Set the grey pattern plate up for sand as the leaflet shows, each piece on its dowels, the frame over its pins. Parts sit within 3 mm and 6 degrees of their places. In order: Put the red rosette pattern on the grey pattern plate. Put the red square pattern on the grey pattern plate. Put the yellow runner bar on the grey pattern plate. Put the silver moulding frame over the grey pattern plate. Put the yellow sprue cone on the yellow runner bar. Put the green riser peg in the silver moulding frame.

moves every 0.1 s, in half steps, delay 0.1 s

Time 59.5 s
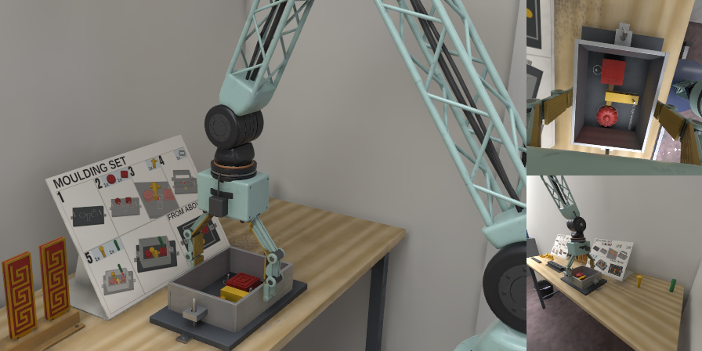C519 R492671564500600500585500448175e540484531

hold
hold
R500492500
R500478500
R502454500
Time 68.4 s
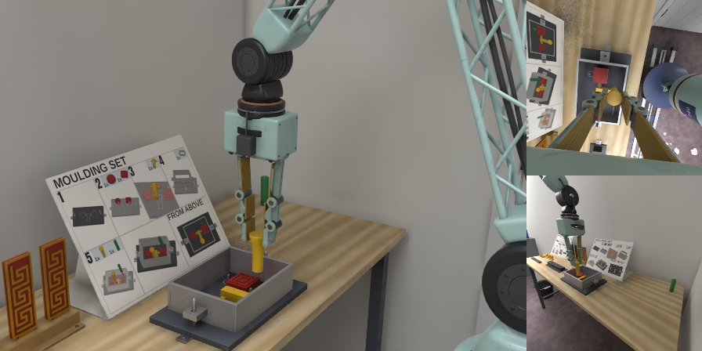C519 R504641562500600500585500447035e568469515

R485528476
R490530483
R497526495
R500520500
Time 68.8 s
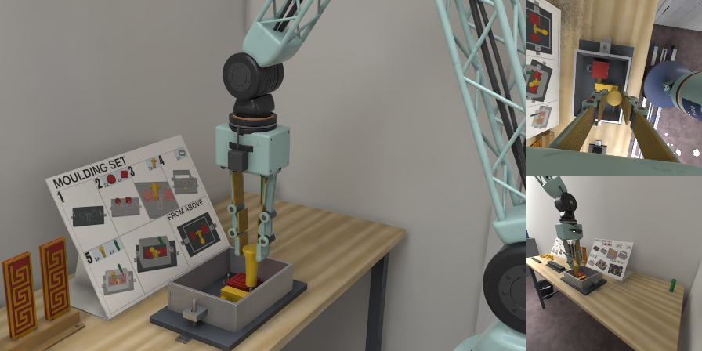C519 R502647558501600501585500448035e562471516

R500514500
R500508500
hold
hold
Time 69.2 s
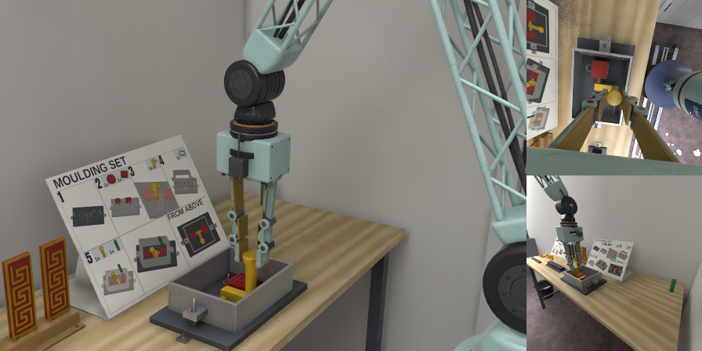C519 R502650558500600500585500448035e561471517

hold
R500506500
R500512500
R500516500
R500514500500500500515
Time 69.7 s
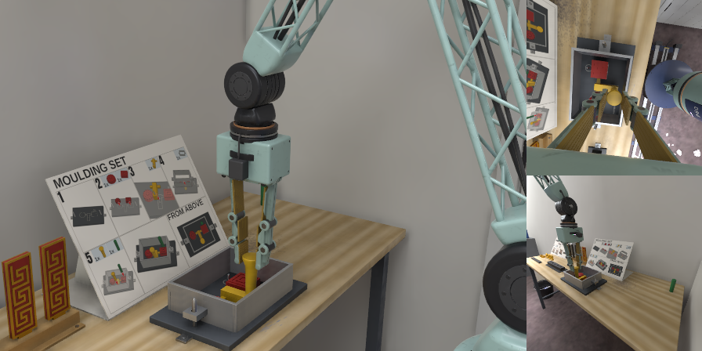C519 R502651558500600500585500448035e559472518

R500510500
hold
hold
hold
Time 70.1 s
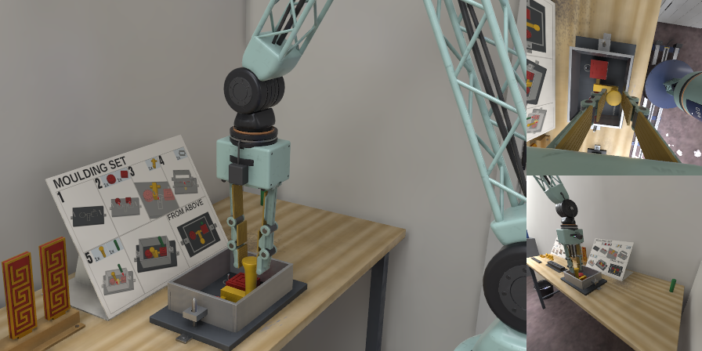C519 R502653558500600500585500448045e558473519

hold
R500496500
R500484500
R500470502
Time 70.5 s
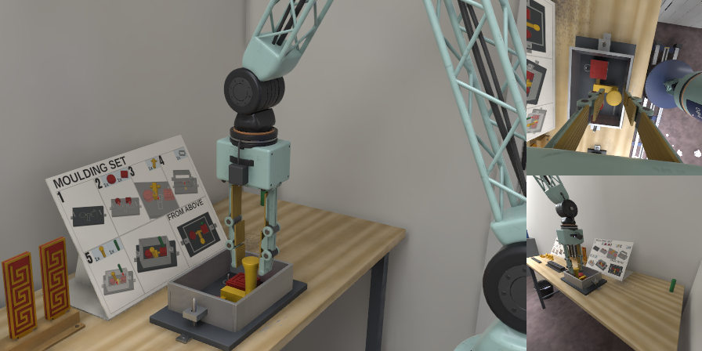C519 R502653558500600500585500448050e558472518

R500460510
R501458523500502500500
R501466556500508500500
R505478585498514500497
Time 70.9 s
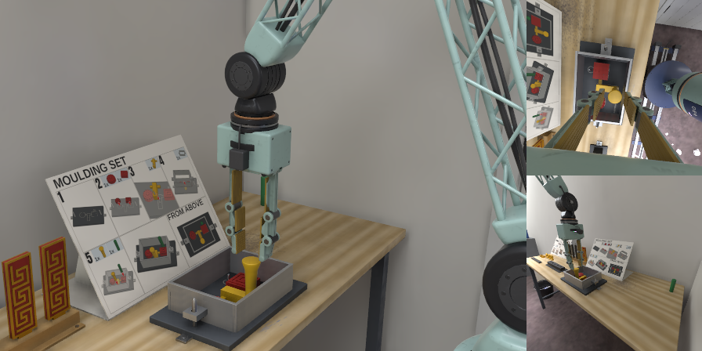C519 R502645561500600501585501447050e564470516

R504488606498524500500
R505492612500532500500
R502498613502536499500
R502502613502536499500
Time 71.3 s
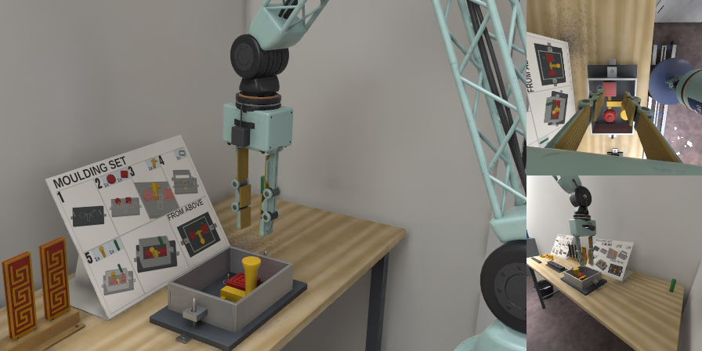C519 R503641584499600498573499431047e563474529

R503502612504536499500
R504502614504538499500
R505504612504538499500
R504504614504536499500
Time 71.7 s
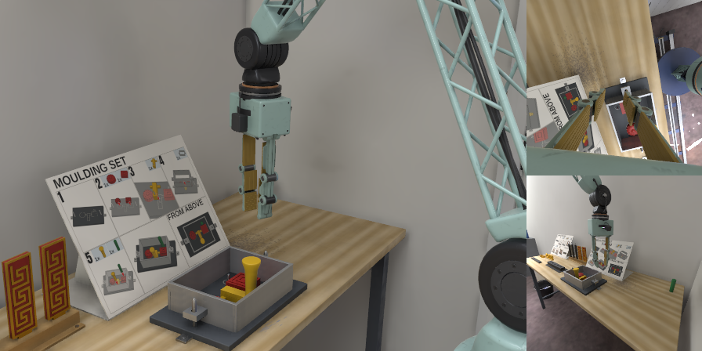C519 R503641605499600498554498416047e562478540

R503502612504536499500
R503502612506536499500
R504504614506536499500
R504502614504536499500
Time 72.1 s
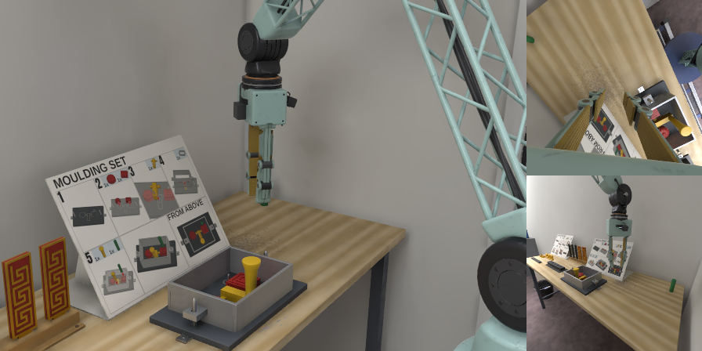C519 R504641629500600498530498405047e560486554

R504504614504536499500
R503504612504538499500
R503504612504536499500
R502504613506536499500
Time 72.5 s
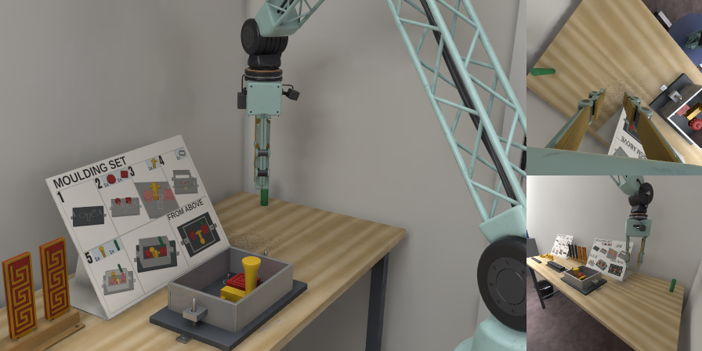C519 R505641653500600497502497400047e558495569

R502502613506536501500
R504504614506536501500
R504506614504536501500
R502506613504536501500
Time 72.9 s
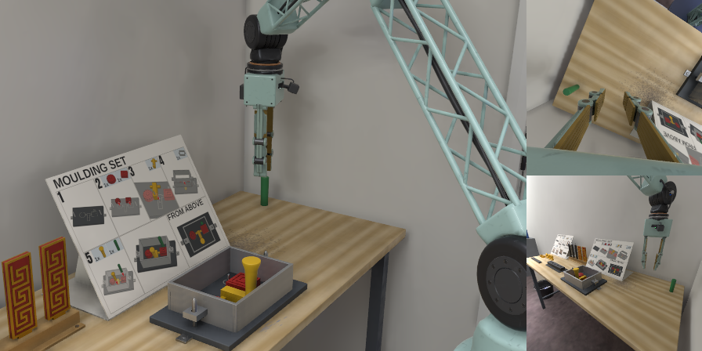C519 R506641677500600498476498403047e557508584

R503510612504534499500
R502516607506530499500
R503526595506520501500
R503532575504512501500
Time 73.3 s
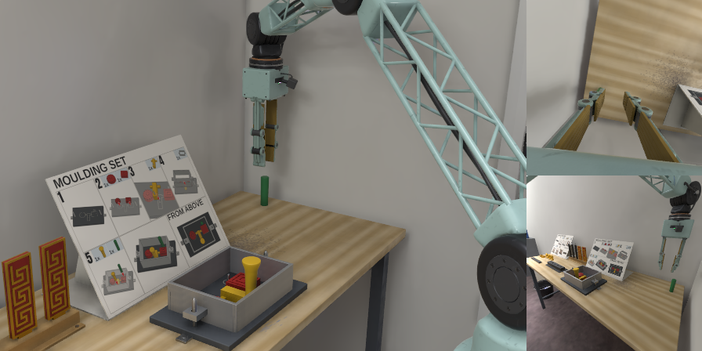C519 R507642701501600498452498412047e555525600

R500534545
R498532518
R499518504506500501500
R498510501
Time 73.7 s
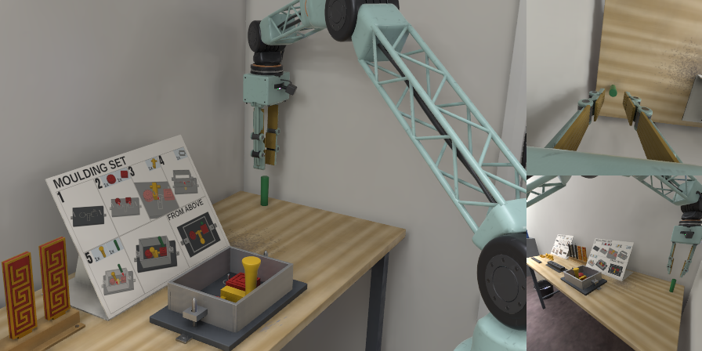C519 R507649711500600498448498415047e554537608

R500506500
hold
hold
hold
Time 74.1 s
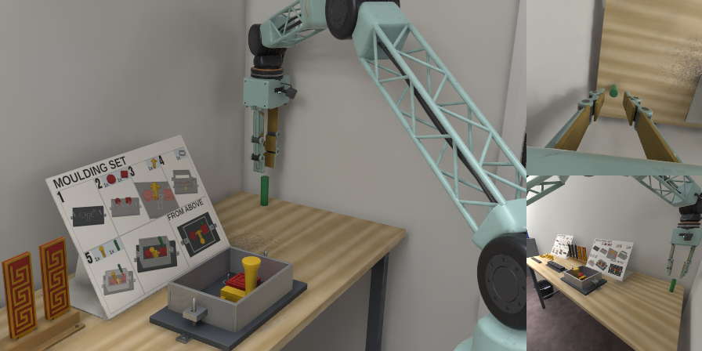C519 R507650711500600500448500415047e555536608

R500502500
hold
hold
hold
R500510500
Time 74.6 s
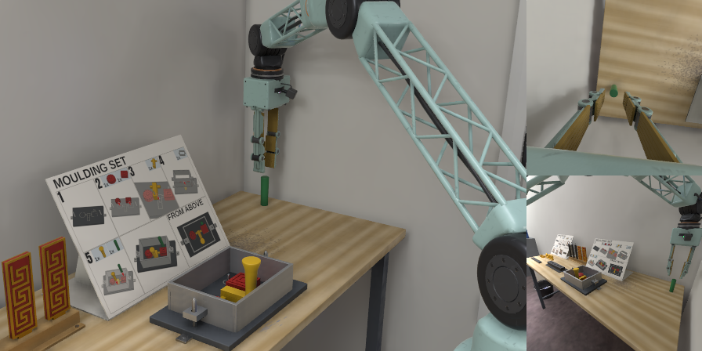C519 R507650711500600500448500415047e555536607

R500522500
R502536500
R502542500
R502536500
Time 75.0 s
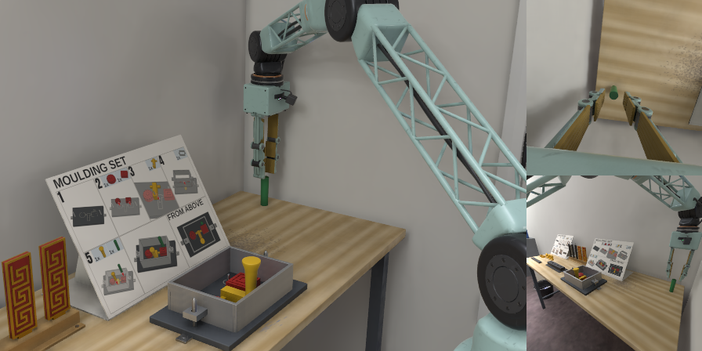C519 R508655711500600500448500415047e554537608

R500524500
R500510500
hold
hold
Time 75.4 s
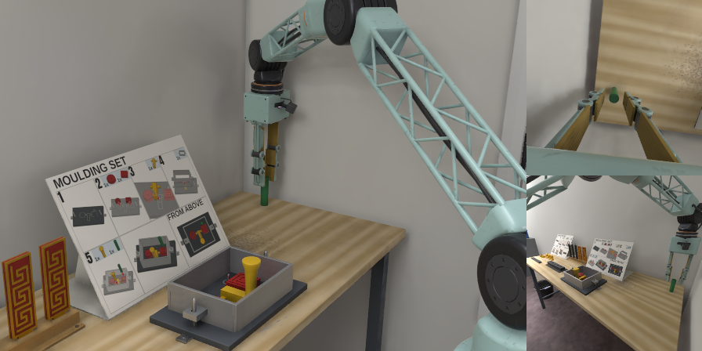C519 R508660712500600500448500415047e554539609

R500500500500500500464
R500500500
hold
hold
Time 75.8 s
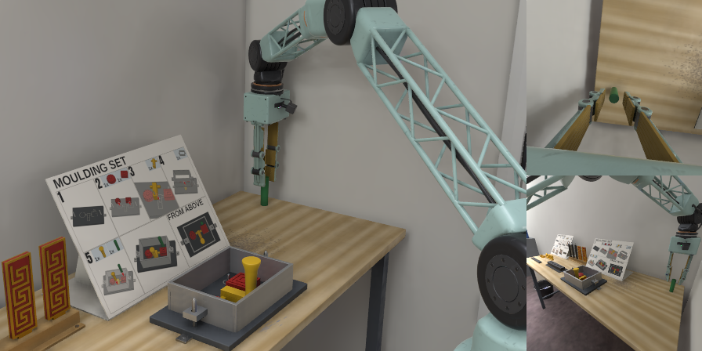C519 R508660711500600500448500415034e554539609

hold
hold
R500498500
R500486500
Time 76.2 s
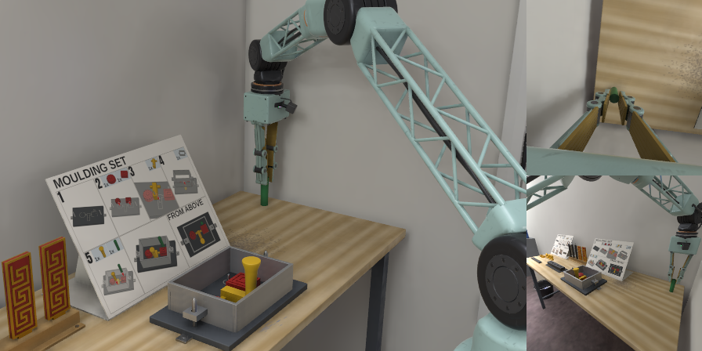C519 R508660711500600500448500415022e554539609

R500466498
R498436489
R497414479
R494410454
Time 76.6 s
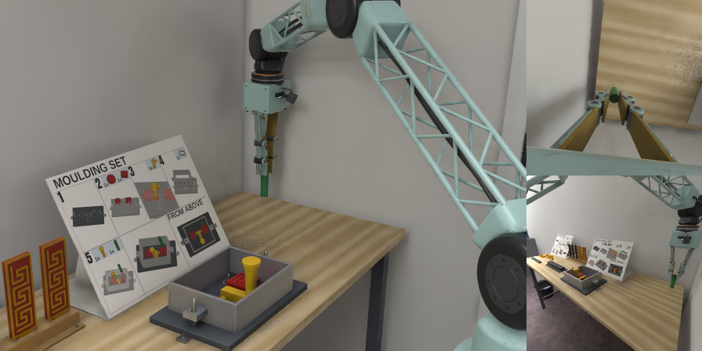C519 R507650710499600500448500415022e555535607

R490422430
R486442409
R483460395
R483480389
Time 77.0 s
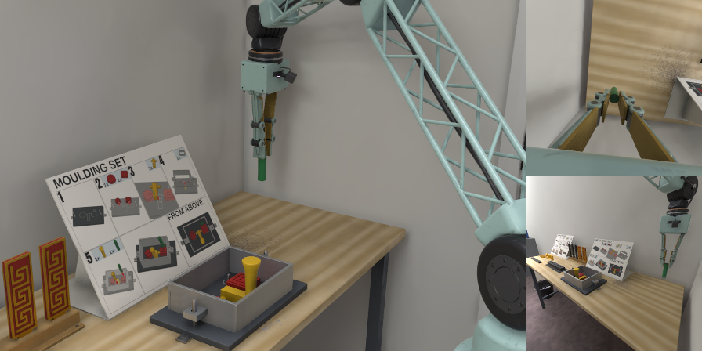C519 R505635694499600502448501415022e556518594

R483492387
R483498387
R483498387
R483498387
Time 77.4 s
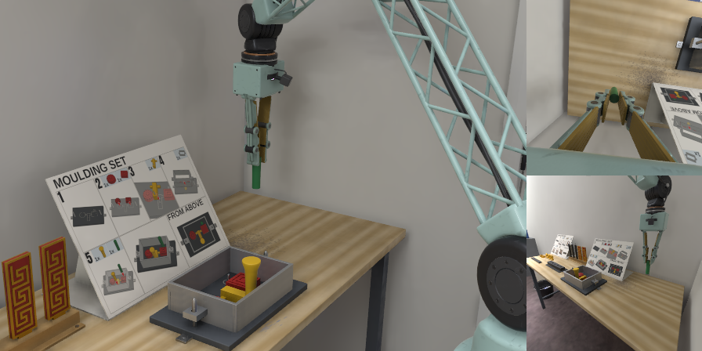C519 R501634667500600502448501415022e557499573

R483500389
R483500389
R483500387
R483498387
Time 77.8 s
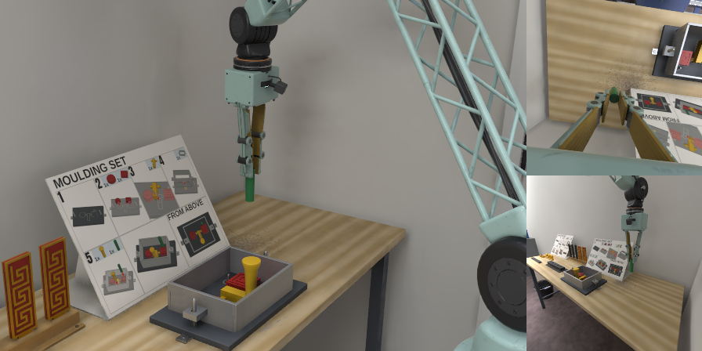C519 R498634646500600502448501415022e557491562

R485500388
R483500387
R483500387
R483500387
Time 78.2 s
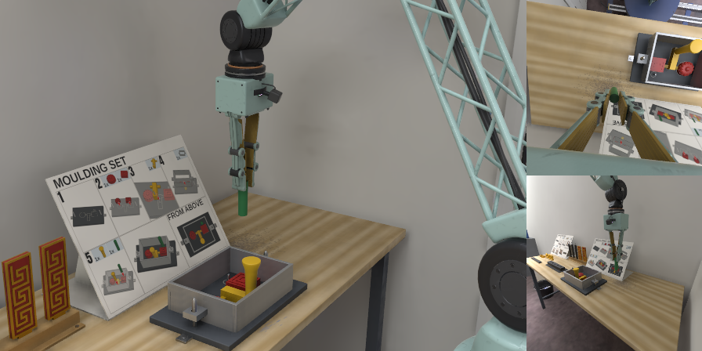C519 R495634621500600502448501415022e558483547

R483500389
R483504389
R484510392
R485520406
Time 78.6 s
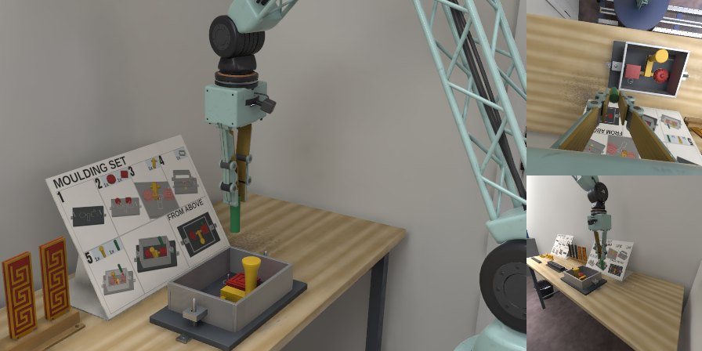C519 R491635594500600502448502415022e558476530

R487528423
R490542453
R496550481
R499548498
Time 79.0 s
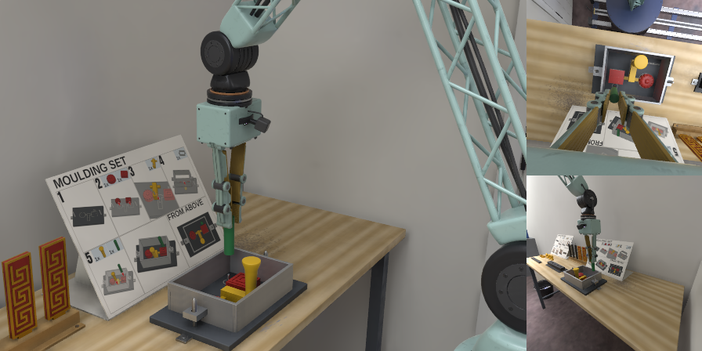C519 R489641583500600501448501415022e556476527

R500534502
R500518502
R500510500
R500506498
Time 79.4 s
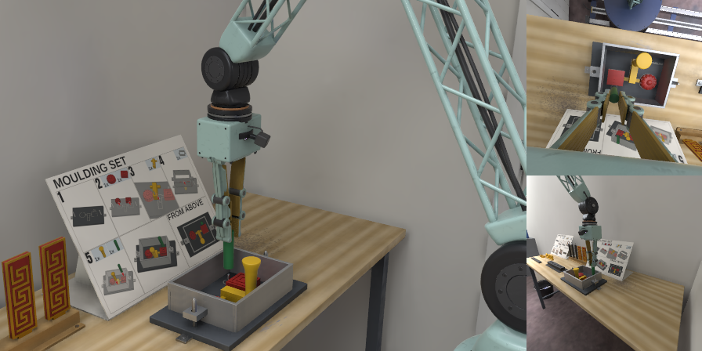C519 R489648583500600499448499415022e552479531

hold
hold
R500500500
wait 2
R500508500
R500514502
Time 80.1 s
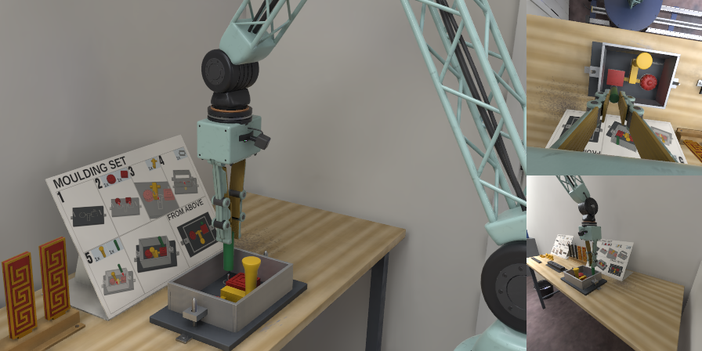C519 R489649583500600500448500415022e552479531

R498518501
R500516500
R500514498
R500512500
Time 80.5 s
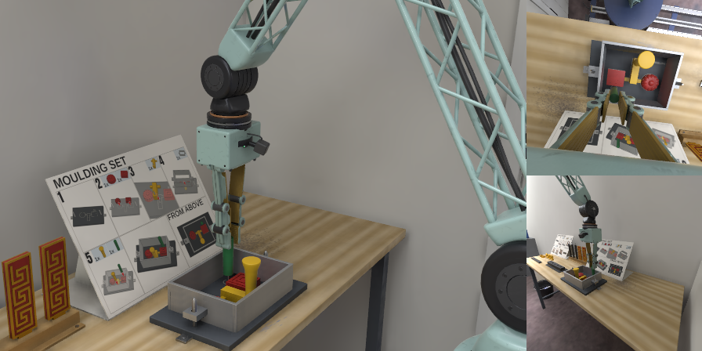C519 R489652583500600500448500415022e550480533

hold
R500502500
hold
hold
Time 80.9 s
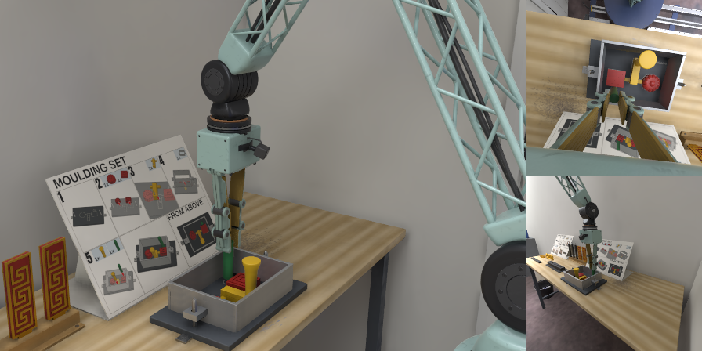C519 R489654583500600500448500415022e549481533

R500508500
R500514500
R500516500
R500512500500500500514
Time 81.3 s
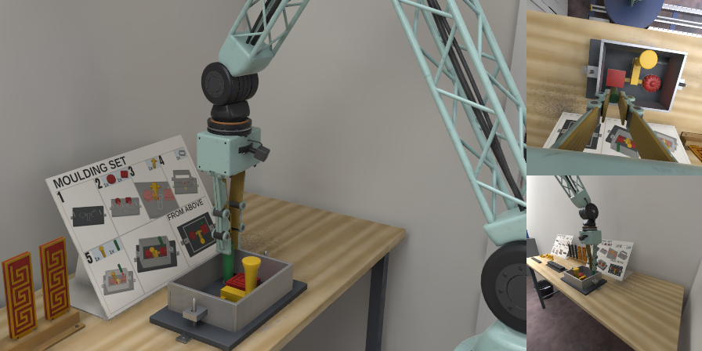C519 R489655583500600500448500415022e548481534

R500508500
hold
hold
R500498500
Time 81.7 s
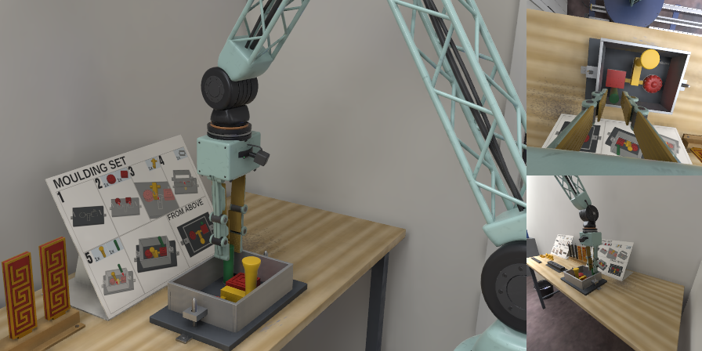C519 R489657583500600500448500415036e547482535

R500488500
R500474500
R500452500
R500434500
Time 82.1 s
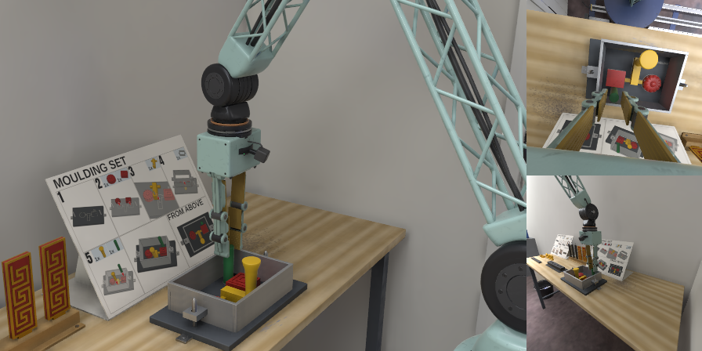C519 R489654583500600500448500415036e549481533

R500420500
R500418500
R498424501
R500436500
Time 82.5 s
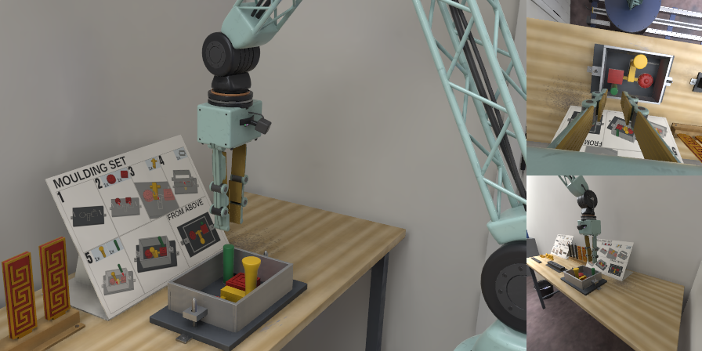C519 R489638583499600500448500415036e557475526

R500456500
R500474500
hold
R500502500
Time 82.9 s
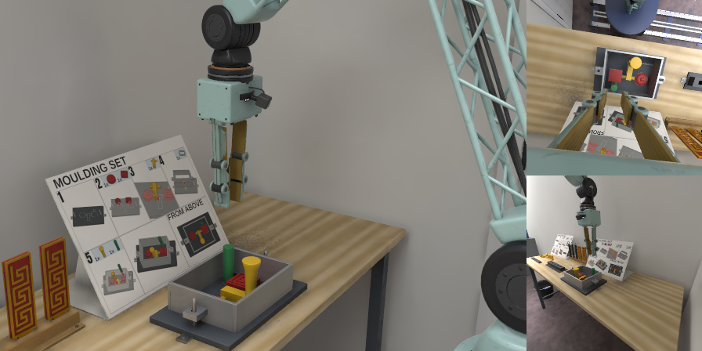C519 R489628583500600500448500415036e562472523

R500506500
R500504500
hold
hold
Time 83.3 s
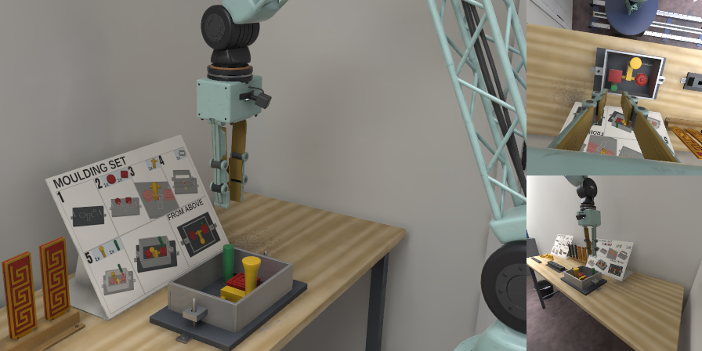C519 R489628583500600500448500415036e562473523

hold
hold
hold
hold
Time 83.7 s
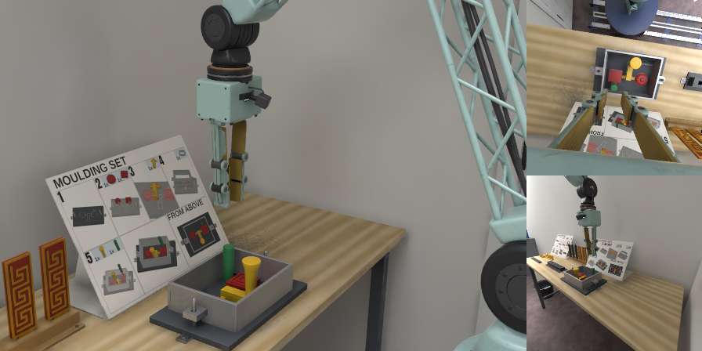C519 R489628583500600500448500415036e562473523

hold
hold
hold
hold
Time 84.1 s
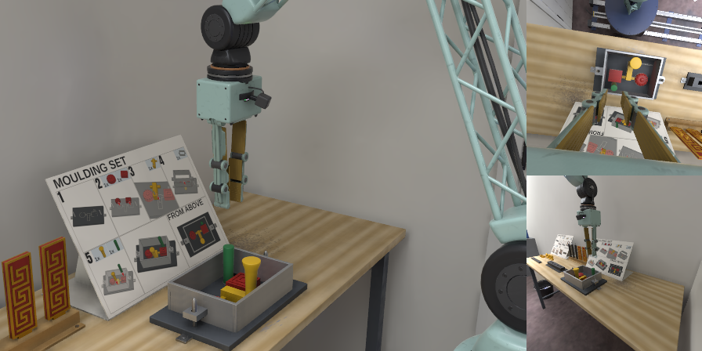C519 R489628583500600500448500415036e562473523

done
